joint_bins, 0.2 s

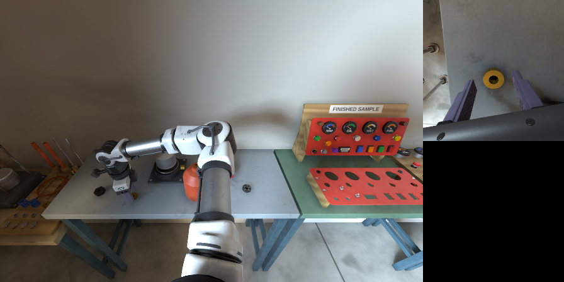R joints 21 99 -105 98 -83 74 -22, 709 226 879, -1 -1 -100, 99 12 -1, 54. Torso joints 669. Base. Camera 254 -17 1473, 76 -15 -63, -20 -98 0

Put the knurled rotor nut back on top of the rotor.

128 126 126 128 126 126 128 126 128 128 128 128
